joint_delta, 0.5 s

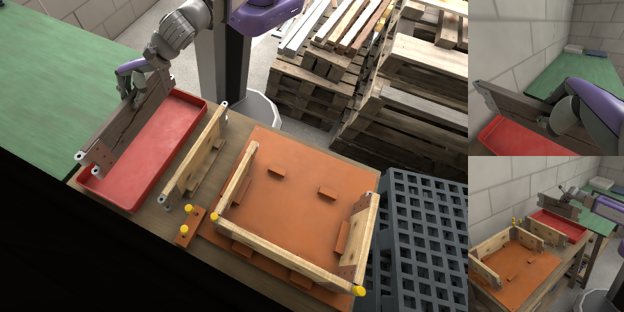R joints 68 93 43 -38 -59 104, 213 -654 235, 30 -51 -81, -86 -50 -1, 12, tips 15 32 122, 21 60 122, 4 59 122, -13 58 119, -27 57 108. Torso joints 669. Base. Camera 716 -732 745, -33 33 -88, 65 76 3

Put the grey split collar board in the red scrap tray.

R513412507448554587488t502531484i499485495m500493497r501495498l500500500 B500500500
